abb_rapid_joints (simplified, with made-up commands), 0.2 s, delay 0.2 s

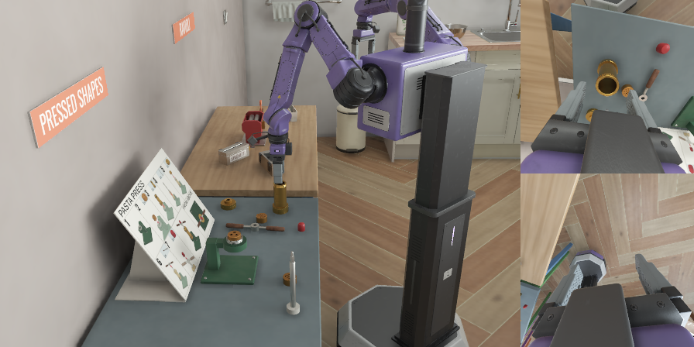R joints 132 9 -13 54 32 -93 12, 623 -387 377, 0 0 -100, 0 -100 0, 94. L joints 134 -9 -34 141 97 -34 127, 273 385 141, 0 0 -100, -72 69 0, 72. Torso joints 802. Base. Camera -981 1351 873, 74 -53 -42, -59 -80 -4
T_ROB_R: MoveAbsJ [131.9,8.6,-13.3,53.5,32.2,-93.2,11.7], v10, fine, tool0;
T_ROB_R: g_MoveTo 94.0;
T_ROB_L: MoveAbsJ [134.2,-8.7,-34.1,141.0,96.7,-34.2,127.4], v10, fine, tool0;
T_ROB_L: g_MoveTo 72.0;
Set_torso [802.3];
Set_base [0.0,0.0,0.0];

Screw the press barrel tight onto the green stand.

T_ROB_R: MoveAbsJ [131.8,8.6,-13.3,53.4,32.3,-93.2,11.8], v10, fine, tool0;
T_ROB_L: MoveAbsJ [132.8,-7.7,-33.3,140.3,98.6,-33.1,125.2], v30, fine, tool0;
